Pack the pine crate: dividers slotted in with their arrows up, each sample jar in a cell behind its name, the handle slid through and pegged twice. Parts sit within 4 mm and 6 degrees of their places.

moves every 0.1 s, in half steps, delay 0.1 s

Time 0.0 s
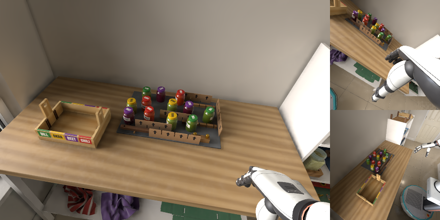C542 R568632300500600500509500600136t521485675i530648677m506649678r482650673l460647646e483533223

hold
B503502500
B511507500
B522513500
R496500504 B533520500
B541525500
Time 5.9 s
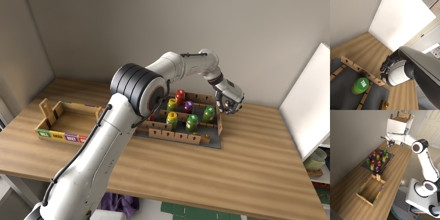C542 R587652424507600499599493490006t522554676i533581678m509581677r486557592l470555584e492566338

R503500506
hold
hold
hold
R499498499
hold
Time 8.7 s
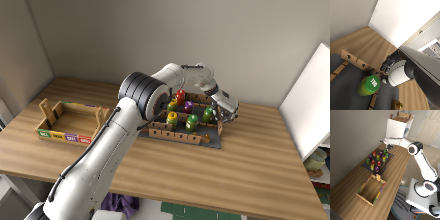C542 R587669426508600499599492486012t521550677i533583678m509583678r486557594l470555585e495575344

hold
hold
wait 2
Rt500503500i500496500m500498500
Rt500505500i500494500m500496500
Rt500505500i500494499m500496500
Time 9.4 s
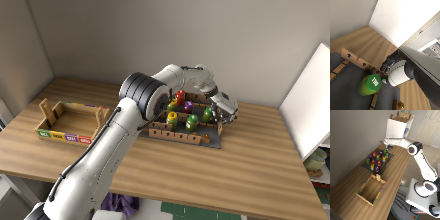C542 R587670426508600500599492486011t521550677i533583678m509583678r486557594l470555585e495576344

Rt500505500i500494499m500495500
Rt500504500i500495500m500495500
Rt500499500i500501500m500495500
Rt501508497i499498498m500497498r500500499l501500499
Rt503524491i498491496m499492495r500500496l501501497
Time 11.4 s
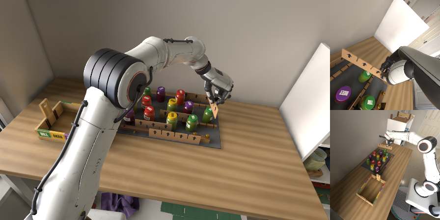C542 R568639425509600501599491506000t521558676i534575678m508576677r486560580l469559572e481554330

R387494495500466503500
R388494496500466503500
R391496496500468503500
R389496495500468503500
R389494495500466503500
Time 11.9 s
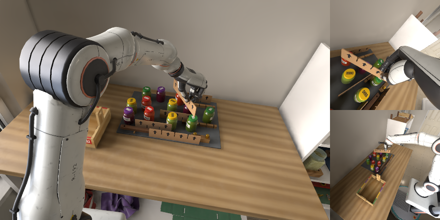C542 R537638424509600504592491537000t521558676i534575677m508576677r486561579l469559572e467541315

R389494495499466504500
R388496496499466504500
R390496498500466503500
R391494496500466503500
R390494498500466503500
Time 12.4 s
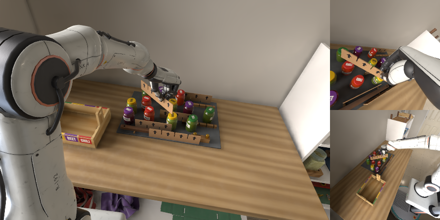C542 R507637423507600506576491564000t521558676i534575677m508576677r486561579l469559572e458536301

R390496498500466503500
R388496496499466504500
R388496496499466504500
R391494499500466503500
R391496499500466503500
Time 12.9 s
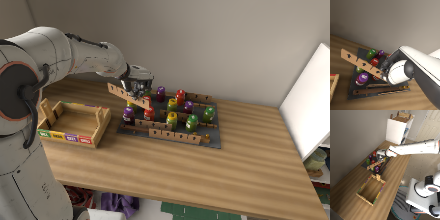C542 R476636422505600507552491585000t521558676i534575677m508576677r486561579l469559572e454534291

R390496498499466504500
R390500498499466504500
R391506499499470504500
R394522499499476504500
R398538498500480503500
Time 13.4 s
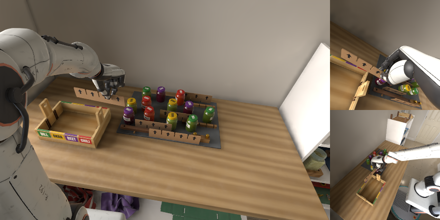C542 R447636421503600508524492597000t521558676i534575677m508576677r486561579l469559572e452534288

R409554497500488503500
R424562500
R442554500
R459540500
R479520499
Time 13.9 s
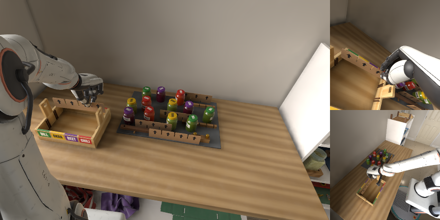C542 R424650420502600508515492599000t521558676i534575677m508576677r486561579l469559572e448535296

Rt504537483i495480491
hold
R503498497501498501500
R501498499
hold
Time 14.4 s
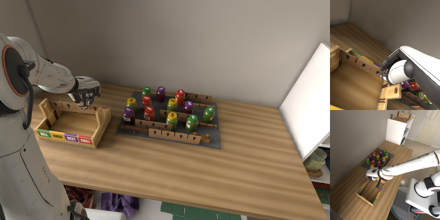C542 R421652420501600508514492599000t521557676i535574677m508576677r486561579l469559572e447535298

hold
hold
R504498498
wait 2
R503500497
hold
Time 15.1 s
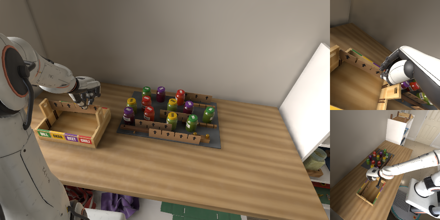C542 R421652420501600508514492599000t521557676i535574677m508576677r486561579l469559572e447535298

hold
R501498499500502500500
R501498496500504500500t505537483i493480491
R501500496500504500500
R501500496499504501500
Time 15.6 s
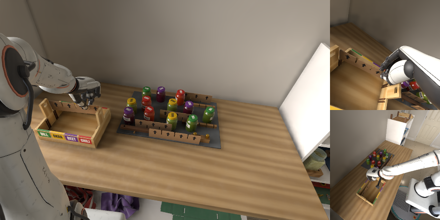C542 R421652420501600508515492598000t521557676i535574677m508576677r486561579l469559572e447535298

R501500496499504501500
R501498496500504500500
R501500496500504500500
hold
R503502497500502500500
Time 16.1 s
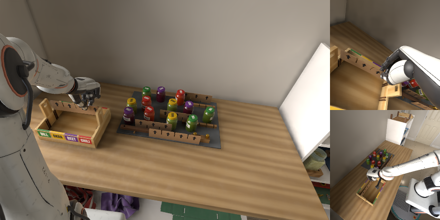C542 R421653419501600508519492598000t520557676i533574678m508576677r486561579l469559572e447535298

R503504497
R500506497
R501508499
R501510499
R501510499
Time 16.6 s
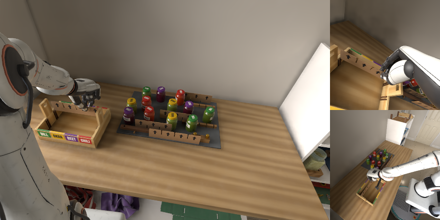C542 R421654419501600507520492598000t520557676i533574678m508576677r486561579l469559572e447535299

R501512499
R503516497
hold
hold
R504504498
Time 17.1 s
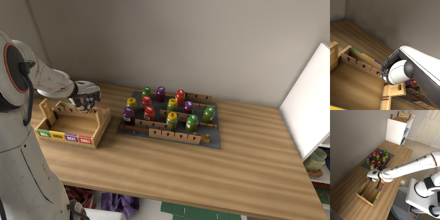C542 R421657419501600508520492598000t520557676i533574678m508576677r486561579l469559572e446536301

hold
R504502498500502503500
R504494496
R504482496
R503476497i495479489m500484491
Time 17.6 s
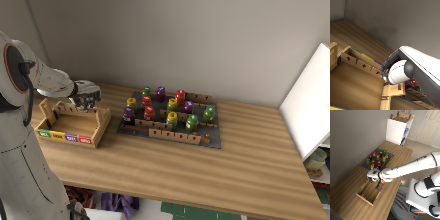C542 R421656419501600507521492598000t520557676i533574678m508576677r486561579l469559572e446536300

R500472500
R500472500
R501470499
R503472497i497479490m498485492
R501476499
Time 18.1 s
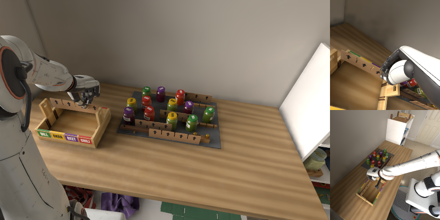C542 R421649419501600508521492598000t520558676i532574677m510576677r486561579l469559572e448535297

R501486499
R501494499
hold
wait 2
R503500500
R503502500500502500500
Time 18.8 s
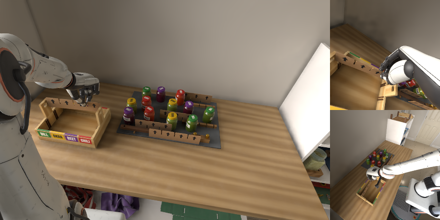C542 R421647419501600508521492598000t521557676i536573677m511577678r486561579l469559572e448535295

R501502499t505537483i492480490m497483491
R500502497
R501502499
R501502499500502500500t506537482i489481490
hold
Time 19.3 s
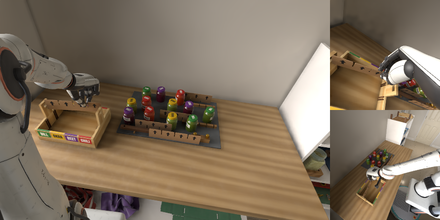C542 R421648419501600507522493597000t521557676i539571676m512577678r486561579l469559572e448535296

R501502499t508537483i492480491
R501502499i501483493m496483491
R501502499500502500500t513538483i503485494
R501502499
R501502499i498482491m498482490
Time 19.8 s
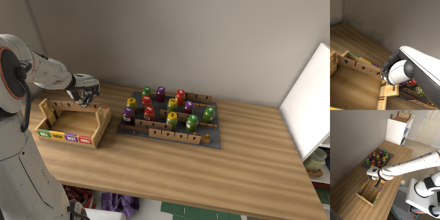C542 R421649419501600507523493597000t518557676i530573677m510576677r486561579l469559572e448535296

hold
R501502499499502499500
hold
R501502499
hold
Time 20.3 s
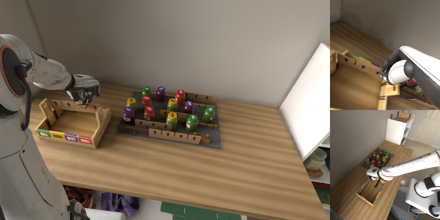C542 R421650419502600507524493597000t520557676i531573677m512576677r486561579l469559572e447535297

R503502497
R501502499500502500500
R501502499
Rm495481489
R501502499500502500500
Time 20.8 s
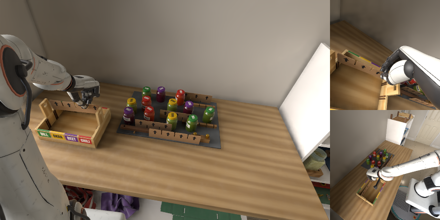C542 R421650419502600506525493597000t520557676i531573677m512576677r486561579l469559572e447535298

hold
R500502497
hold
R501502499501502499500
R501502499t510537483i497483492m494480488
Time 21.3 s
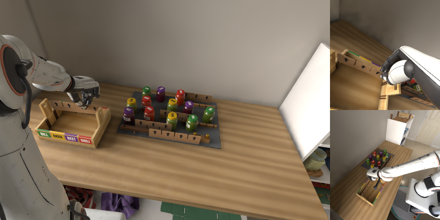C542 R421651419502600506526493596000t520557676i531573677m513576677r486561579l469559572e447535298

R501502499
R503502497
R501502499500502500500
R501502499
hold
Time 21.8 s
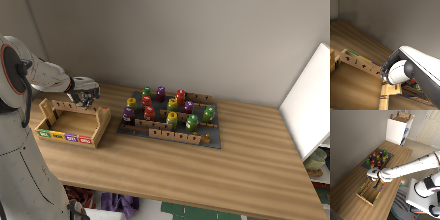C542 R421652419503600507527493596000t520557676i531574677m511576677r486561579l469559572e446536299

R504502498
R503502500500502500500
R501504499
R500504497
R503508497
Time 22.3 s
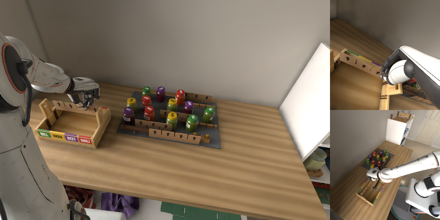C542 R421653419503600507528493596000t520557676i531574677m511576677r486561579l469559572e446536300

R501510499
R501512499
R501512499
R501514499
R501510499
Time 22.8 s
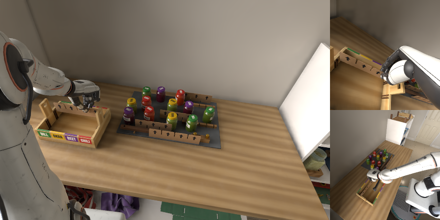C542 R421656419503600506528493596000t520557676i531574677m511576677r486561579l469559572e445536302

hold
hold
R504492498
R503482497
R503474497
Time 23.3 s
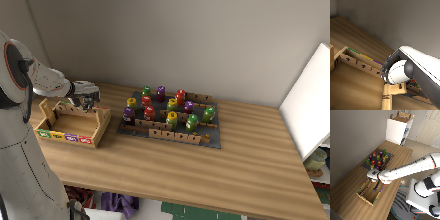C542 R421657419504600507528493596000t520557676i531574677m510575677r486561579l469559572e445536302

R501472499t511537483i498483492m496479487
R501472499
R501472499499500501500
R501474499
R501476499
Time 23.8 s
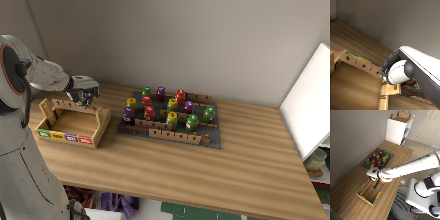C542 R421650419503600506528493596000t521557676i532574677m512575677r486561579l469559572e446535298

R501484499i497484493m495478486
hold
hold
R501504499501498501500m498480488
R503508497500498503500
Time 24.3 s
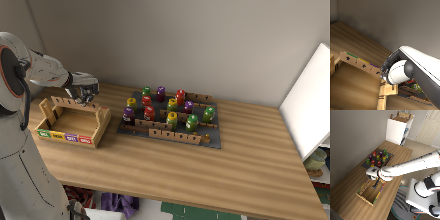C542 R421647419503600506528493596000t520557676i532574677m508576677r486561579l469559572e447535297

R503508497500496503500
R503508500500496503500m496479487
R501508499500496506500
R503508497500496506500
R503508497500496503500t508537483i497482492m500483490
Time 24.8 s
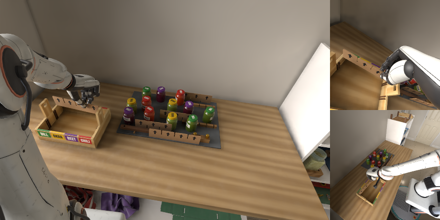C542 R421650419500600506525494597000t522557676i532575677m507574676r486561579l469559572e447535298

R503508500500496503500m501485492
R503508500502496504500
R501506499502496504500
R501502499t506537483m500483490
hold
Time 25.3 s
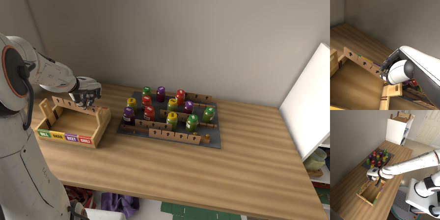C542 R421652419496600506521495598000t523556676i535575677m508574676r486561579l469559572e448535298

hold
Rm495482489
R503500497500498500500
R504498498497484497500
R506498500496474496500
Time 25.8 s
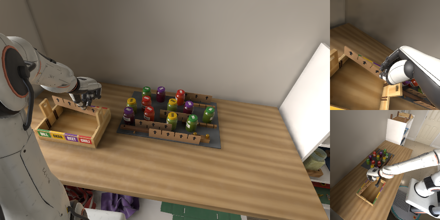C542 R421653419496600506520495598000t525556676i535575677m512573675r486561579l469559572e448535298

R506496500497480497500
Rt503538483
hold
hold
R501500499
R501502499500498500500
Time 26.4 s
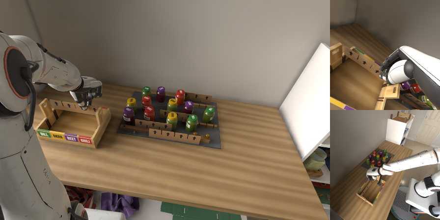C542 R422652419498600504507497600000t525556676i535575677m512573675r486561579l469559572e448535298

R501504499
R501506499499498501500
R501506499
R501506499
R501510499t502538483i494483493
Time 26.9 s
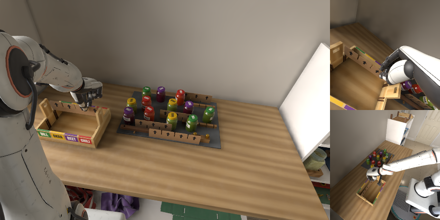C542 R422654419497600503506497600000t525556676i535575677m512573675r486561579l469559572e448535299

R501512499
R503512497
R503512497
R501510499
hold
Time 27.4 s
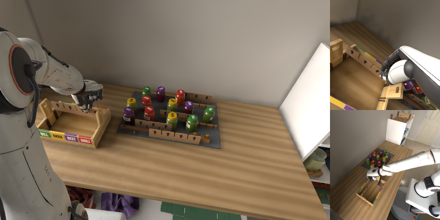C542 R422657419497600503506497600000t524556676i533575678m512573675r486561579l469559572e448536301

Rt501537483i496482492m495483490
hold
R500496497
R501486499t502537483m501486492
R501474499
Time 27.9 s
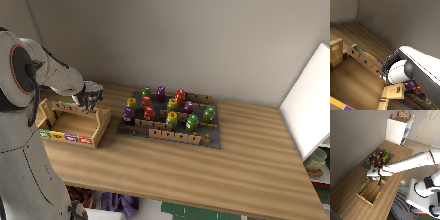C542 R422658419497600503506497600000t523556676i532575678m506573675r486561579l469559572e448536301

R501468499
R501472499t501537483m497485491
R501482499
hold
Rt501537483m503488494
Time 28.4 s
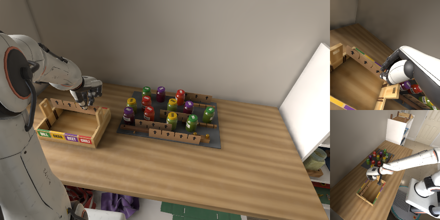C542 R422652419497600503506497600000t522556676i532575678m505572675r486561579l469559572e449535298

hold
hold
R501500499500498500500t499537483m499485492
R499502499499496499500
R499504499499496499500
